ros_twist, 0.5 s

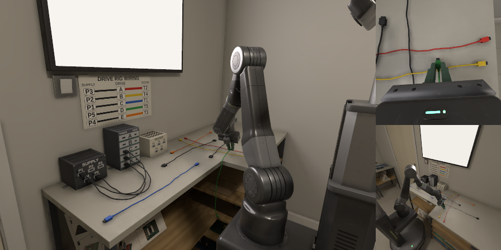R 373 -417 38, 4 -50 -87, -100 -9 1, 13. Base. Camera -85 652 459, 56 -79 -25, -81 -59 2

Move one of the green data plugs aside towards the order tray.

twist: {linear: {x: -0.009, y: -0.049, z: 0.057}, angular: {x: -0.04, y: -0.02, z: 0.02}}
gripper: {position: 0.006}
cmd_vel: {linear: {x: 0.000, y: 0.000}, angular: {z: 0.000}}
